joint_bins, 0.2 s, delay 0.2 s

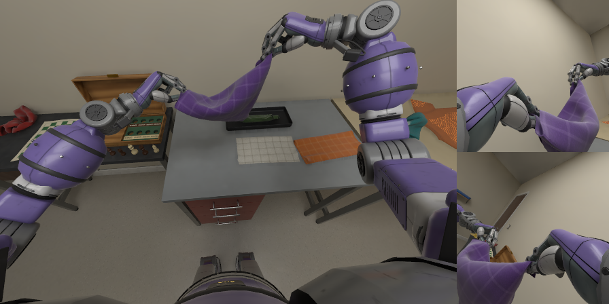R joints 52 33 -8 88 96 -73 -43, 529 -155 1232, 30 58 -76, 34 68 65, 0, tips 15 48 124, 28 50 126, 7 52 126, -10 43 56. L joints 33 46 -30 103 117 -22 -33, 499 91 1147, 29 -82 -50, -67 20 -72, 0, tips 16 -39 125, 22 -49 125, 6 -49 126, -11 -43 56. Torso joints 542. Base. Head -5 55. Camera 72 -6 1425, 57 -5 -82, -9 -100 0

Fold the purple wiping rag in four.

118 130 133 128 130 130 120 0 128 128 128 128 128 128 128 128 128 128 128 128 150 137 113 131 109 124 139 0 128 128 128 128 128 128 128 128 128 128 128 128 128 128 128 128 128 128
